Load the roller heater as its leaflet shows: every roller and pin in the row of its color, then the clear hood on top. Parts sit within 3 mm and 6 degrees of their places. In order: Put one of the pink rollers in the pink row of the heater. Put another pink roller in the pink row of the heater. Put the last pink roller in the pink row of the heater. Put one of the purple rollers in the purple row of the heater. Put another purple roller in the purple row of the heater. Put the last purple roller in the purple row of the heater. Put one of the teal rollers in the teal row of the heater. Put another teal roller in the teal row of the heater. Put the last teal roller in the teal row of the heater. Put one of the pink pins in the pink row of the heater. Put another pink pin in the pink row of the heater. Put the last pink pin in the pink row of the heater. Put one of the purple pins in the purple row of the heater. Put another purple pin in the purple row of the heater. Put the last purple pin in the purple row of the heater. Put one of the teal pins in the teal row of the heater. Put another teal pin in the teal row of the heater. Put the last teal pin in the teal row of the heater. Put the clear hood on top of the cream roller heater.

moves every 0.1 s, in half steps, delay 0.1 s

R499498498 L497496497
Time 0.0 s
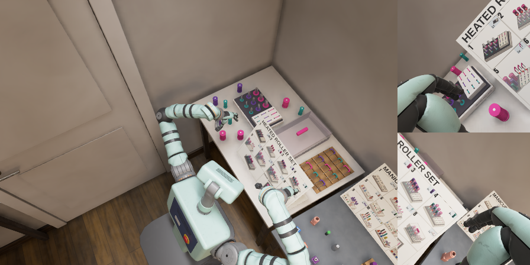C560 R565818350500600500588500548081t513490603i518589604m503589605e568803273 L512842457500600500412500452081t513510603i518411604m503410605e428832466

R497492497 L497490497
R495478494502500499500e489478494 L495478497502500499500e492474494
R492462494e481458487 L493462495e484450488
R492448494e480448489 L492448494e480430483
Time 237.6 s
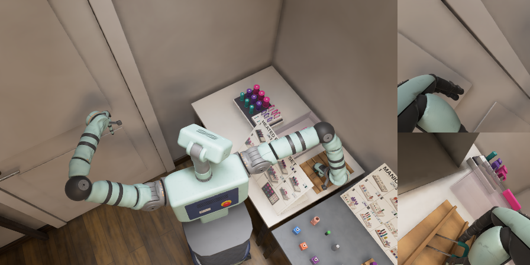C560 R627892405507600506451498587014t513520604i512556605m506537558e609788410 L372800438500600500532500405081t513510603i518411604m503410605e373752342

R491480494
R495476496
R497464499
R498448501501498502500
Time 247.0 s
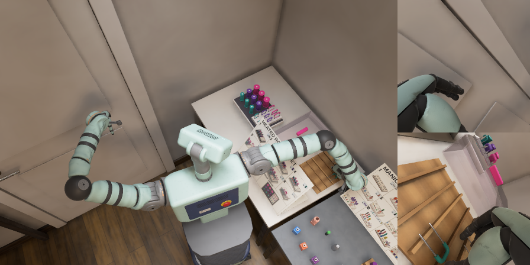C560 R652891403522597514454498589023t512515604i513564606m505537562e612799405 L372800438500600500532500405081t513510603i518411604m503410605e373751342

R484522489500496500500
R491526494e499524503
R500522500
R505514504
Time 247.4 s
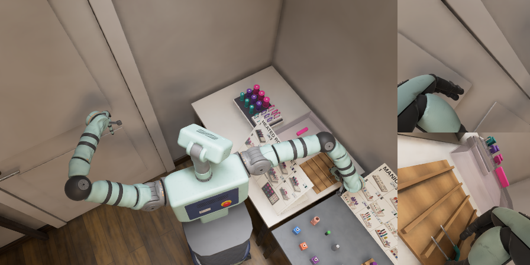C560 R650896401522597515452497588023t512515604i513564606m505537562e613804405 L372800438500600500532500405081t513510603i518411604m503410605e373751342

R507506503
R506498501
hold
hold
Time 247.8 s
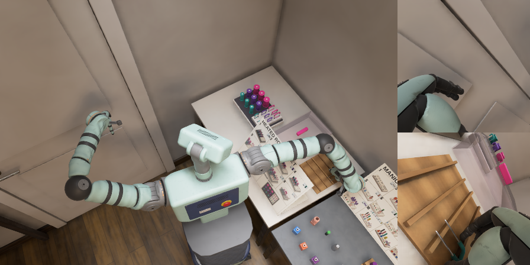C560 R651898402522597514452498588023t512515604i513564606m505537562e613805405 L372800438500600500532500405081t513510603i518411604m503410605e373751342

Rt500503500i500496500
Rt500506500i500494500
Ri500494500
Rt500505500i500494500
Rt500504500i500494500
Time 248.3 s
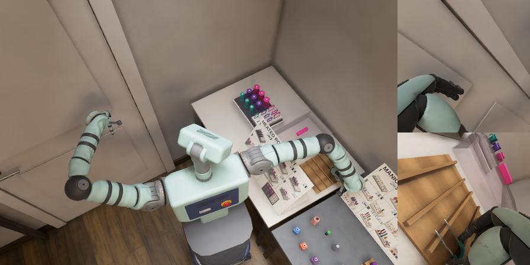C560 R651898402522597514452498588016t512520604i513559606m505537562e613805405 L372800438500600500532500405081t513510603i518411604m503410605e373751342

Rt501500500i500497499
Rt501503499i501495498m500500499
Rt501504499m500500497
Rt500506499i500495499
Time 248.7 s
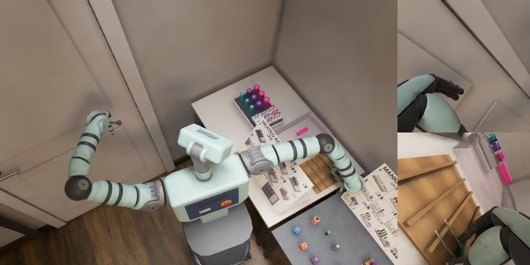C560 R651898402522597514452498588015t513520605i513557605m505537562e613805405 L372800438500600500532500405081t513510603i518411604m503410605e373751342

Rm500500497
hold
hold
hold
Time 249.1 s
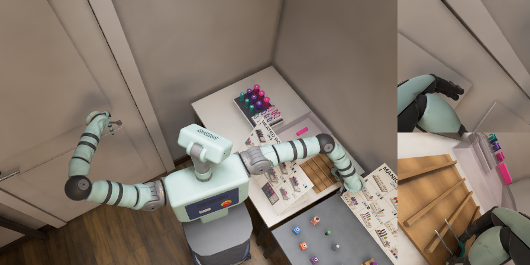C560 R651898402522597514452498588014t513521604i512557605m505537558e613805405 L372800438500600500532500405081t513510603i518411604m503410605e373751342

R499486498
R496474500
R480464510
R463462521
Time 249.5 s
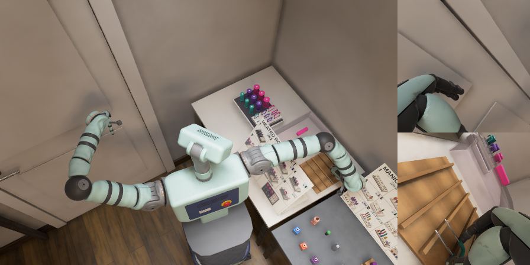C560 R650894403522596514452498588014t513521604i512557605m505537558e612800406 L372800438499600500532500405081t513510603i518411604m503410605e373751342

R448470530
R439480534498500501500
R434490537
R433496540501502502500
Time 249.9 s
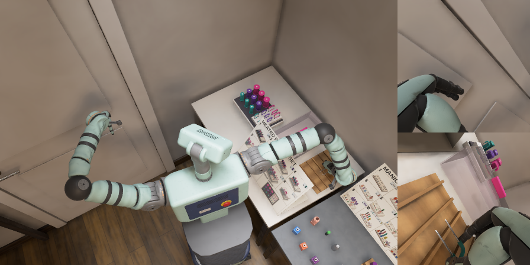C560 R637890410523596513453499588014t513521604i512557605m505537558e609787410 L372800438500600500532500405081t513510603i518411604m503410605e373751342

R433502540
R435506536
R444512531
R457516525
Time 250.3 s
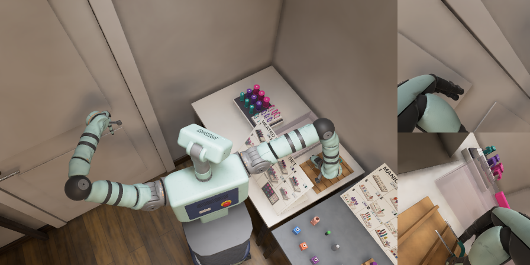C560 R624892418522596514453498588014t513521604i512557605m505537558e607782411 L372800438500600500532500405081t513510603i518411604m503410605e373751342

R475510513
hold
hold
hold
R492508495499500498500
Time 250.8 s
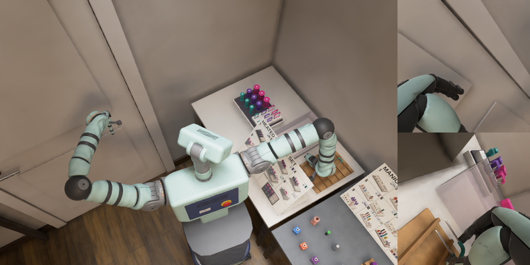C560 R621893420522597514453498588014t513521604i512557605m505537558e607783411 L372800438500600500532500405081t513510603i518411604m503410605e373751342

R486518492495500496500
R490516495
R496510498
R499506498
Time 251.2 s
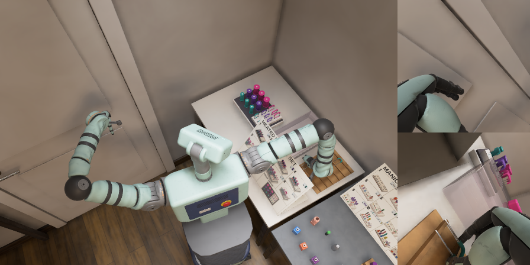C560 R619897419523597512453501588014t513521604i512557605m505537558e608785411 L372800438500600500532500405081t513510603i518411604m503410605e373751342

R501504497t499503499i501496499m500500499
Rt500501500i500499500
Rt500499500i500501500m500500501
Rt501499500i500502500m500500501
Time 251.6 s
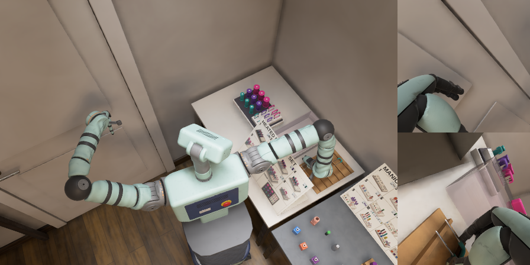C560 R619898419524596512453501588016t512520605i512558605m505537558e608786411 L372800438500600500532500405081t513510603i518411604m503410605e373751342

Rt501498500i500502500
Rt501497500i500503500
Rt500495500i500505500
Rm500500502
hold
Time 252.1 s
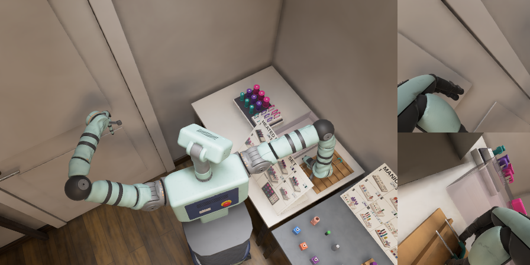C560 R619898419523596512453501588022t513515605i513563605m505537559e608786411 L372800438500600500532500405081t513510603i518411604m503410605e373751342

Rt500499500m500500503
R499494498
R499486498
R499478498501500502500m500500501
R500476500504502510500
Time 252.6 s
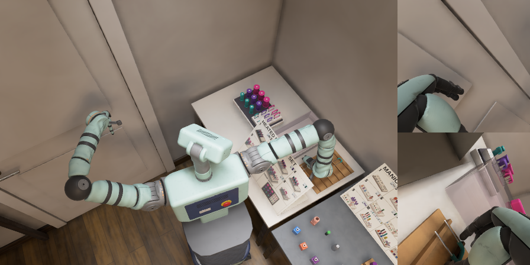C560 R619897419523597512453501588024t513514604i513564605m505537562e608784411 L372800438500600500532500405081t513510603i518411604m503410605e373751342

R502476499505502518500
R503476498503502524500
R502478496504502526500
R503480498502502525500
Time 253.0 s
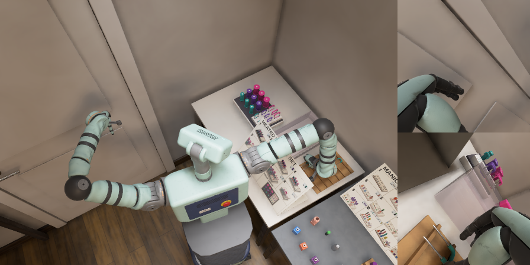C560 R619892419510599514455492589024t513514604i513564605m505537562e608784411 L372800438500600500532500405081t513510603i518411604m503410605e373751342

R503482498498500527500
R502484499498498527500
R503486501498498527500
R508488502495496527500
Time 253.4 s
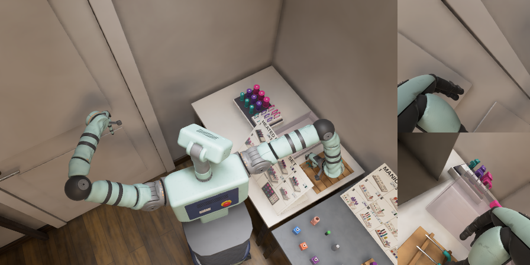C560 R619889419489599513458483589024t513514604i513564605m505537562e608786411 L372800438500600500532500405081t513510603i518411604m503410605e373751342

R512492504492494524500
R513496506492494524500
R513496506490494525500
R520496509481492531500
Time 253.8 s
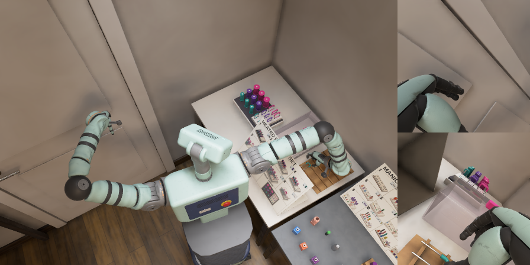C560 R621888420470595506458480588024t513514604i513564605m505537562e610792410 L372800438500600500532500405081t513510603i518411604m503410605e373751342

R525500513471490537500
R516510511464490537500
R507520507462494533500
R502518503467498523500
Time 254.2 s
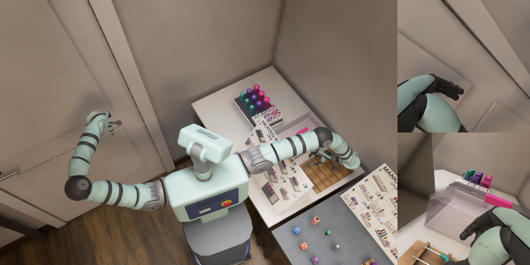C560 R624889422446582483456489589024t513514604i513564605m505537562e611808410 L372800438500600500532500405081t513510603i518411604m503410605e373751342

R501512502475498513500
hold
R499498498498500501500
hold
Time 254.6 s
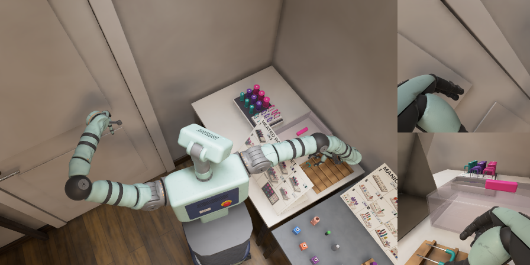C560 R625891422439573470455499589024t513514604i513564605m505537562e611814410 L372800438500600500532500405081t513510603i518411604m503410605e373751342

hold
R473510484
R451524474500498500500e499480513
R466524484e498502511
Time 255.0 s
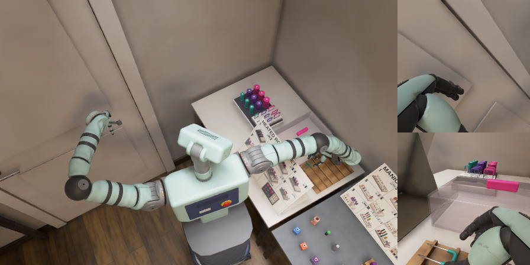C560 R621894420438573470455498589024t513514604i513564605m505537562e610812412 L372800438500600500532500405081t513510603i518411604m503410605e373751342

R492522495
R506514501
R509506504
hold
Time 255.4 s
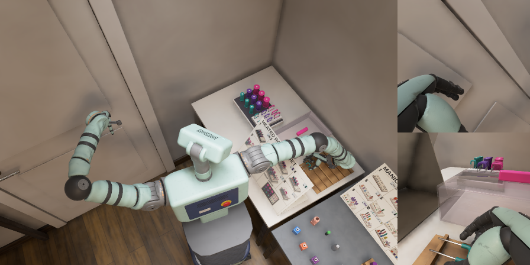C560 R619898419438573470454499589024t513514604i513564605m505537562e610817411 L372800438500600500532500405081t513510603i518411604m503410605e373751342

hold
hold
Rt500503500i500497500
Rt500505500i500495500
Rt500505500i500495500
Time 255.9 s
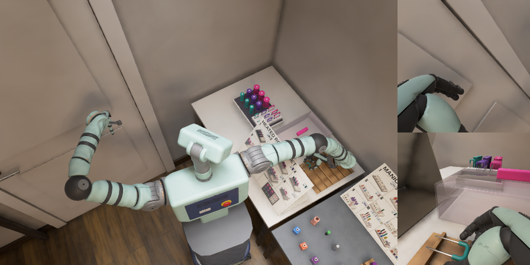C560 R620898420439573470454499589022t513515605i513563605m505537562e610817411 L372800438500600500532500405081t513510603i518411604m503410605e373751342

Rt500505500i500495500
Rt500504500i500495500
Rt500504500i500495500
Rt500501500i500498500
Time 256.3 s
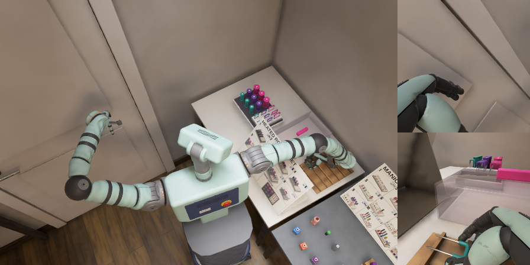C560 R620898420439573470454499589015t513520605i513558606m505537562e610817411 L372800438500600500532500405081t513510603i518411604m503410605e373751342

Rt500504499i500496499m500500499
Rm500500497
Rt500506499i500494499
Rm500500497
Rm500500498
Rm500500498
R499494498
R499484498
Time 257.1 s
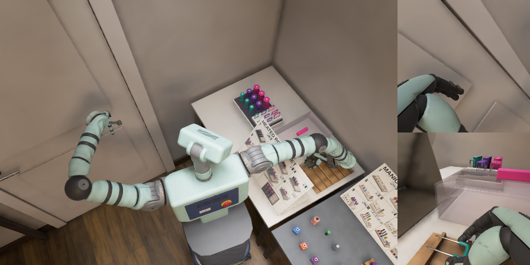C560 R620898420439573470454499589014t513521605i512557606m505537558e610816411 L372800438500600500532500405081t513510603i518411604m503410605e373751342

R499472498
R499454498
R499440498502498499500
R499434498504496500500
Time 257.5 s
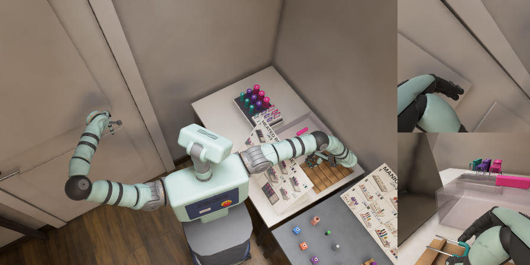C560 R620891420439573470454498589014t513521605i512557606m505537557e610807412 L372800438500600500532500405081t513510603i518411604m503410605e373751342

R499432498508494497500
R498432497511494498500
R498428497511492498500
R498406501520484494500
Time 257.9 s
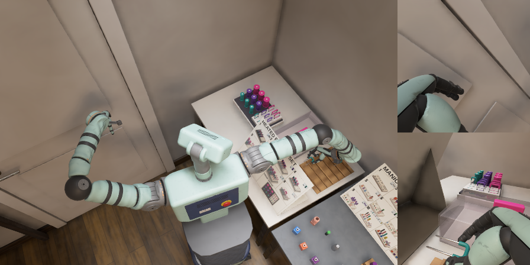C560 R620877420442576472451494587014t513521605i512557606m505537557e609793412 L372800438500600500532500405081t513510603i518411604m503410605e373751342

R496382509531476492500
R495374522535474492500
R493380538537474491500
R493416571537474491500
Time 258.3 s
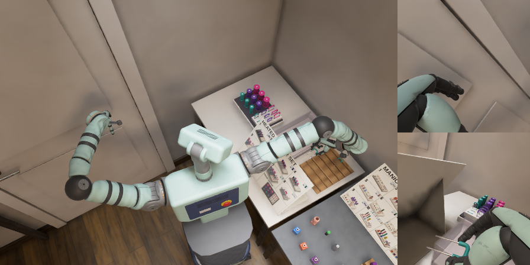C560 R620853424452586482436480574014t513521605i512557606m505537557e603772410 L372800438499600500532500405081t513510603i518411604m503410605e373751342

R491454602537474491500
R488474619537474491500
R480480622536474489500
R467488616537476488500
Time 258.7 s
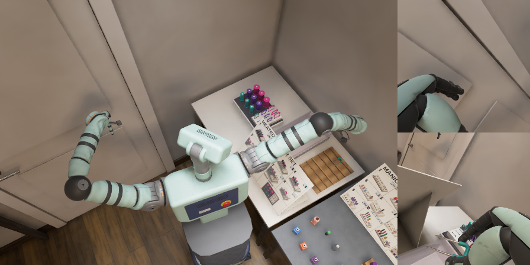C560 R618844447461592497421468552014t513521605i512557606m505537557e603772411 L372800438500600500532500405081t513510603i518411604m503410605e373751342

R452494611539476490500
R433496599539476490500
R416498588539476490500
R401498572540476489500
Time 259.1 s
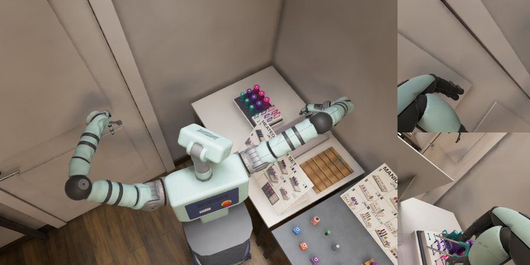C560 R606844471467593515410464526014t513521605i512557606m505537557e603774413 L372800438500600500532500405081t513510603i518411604m503410605e373751342

R388500554540476489500
R380500538537476488500
R376500529537474488500
R375500520539474490500e504504495
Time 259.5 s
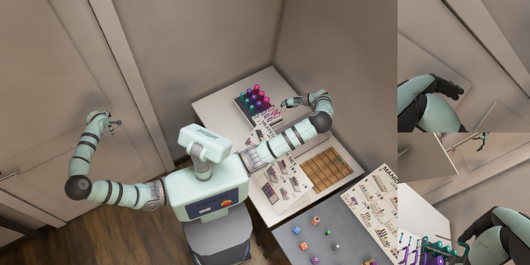C560 R581844483471589535405469498014t513521605i512557606m505537557e602772412 L372800438500600500532500405081t513510603i518411604m503410605e373751342

R381508514539474490500
R414542507537474491500
R453580501536474489500
R480608498536474489500
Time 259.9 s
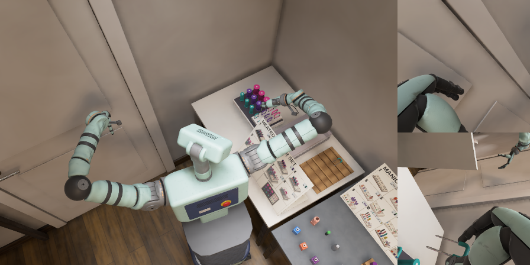C560 R560851487468579553406481472014t513521605i512557606m505537557e604778416 L371800438500600500532500405081t513510603i518411604m503410605e373751342

R495616496536476489500
R501596494528482492500
R501564494520488494500
R500530496511494495500
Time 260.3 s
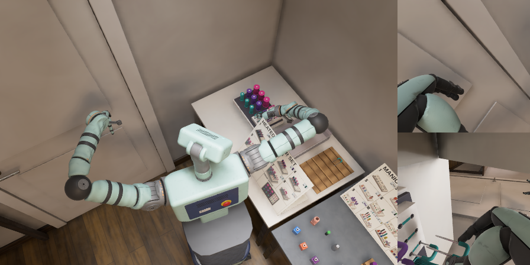C560 R559873487463567564411496454014t513521605i512557606m505537557e605792422 L372800438500600500532500405081t513510603i518411604m503410605e373751342

hold
R498496497
hold
hold
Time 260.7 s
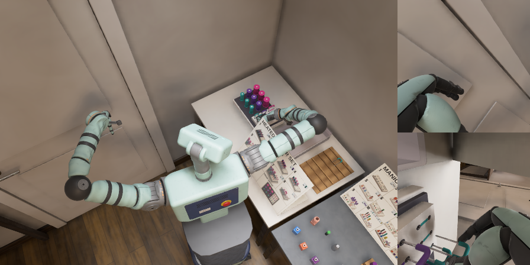C560 R558876487463566566412499452014t513521605i512557606m505537557e605793422 L372800438500600500532500405081t513510603i518411604m503410605e373751342

R501500497496498498500
R502502496492496495500
R502502496t499505499i501494499
hold
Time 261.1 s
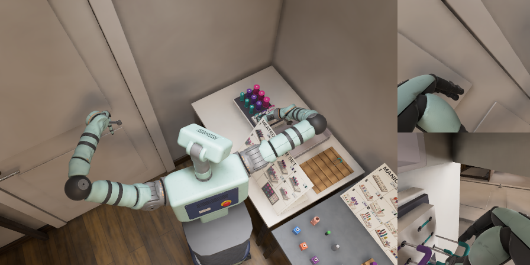C560 R559877487464568563413499451014t513521605i512557606m505537557e605793423 L372800438500600500532500405081t513510603i518411604m503410605e373751342

R498500497
R498502497
R499504498
R499504498
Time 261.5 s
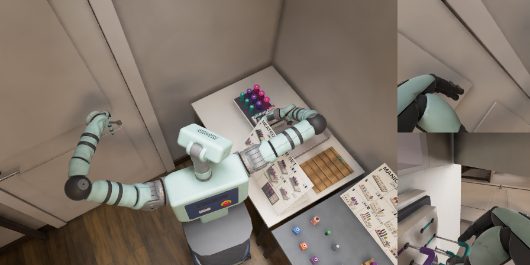C560 R559878486464569563413499451014t511521605i512557606m505537557e605794423 L372800438500600500532500405081t513510603i518411604m503410605e373751342

hold
R501498497
hold
hold
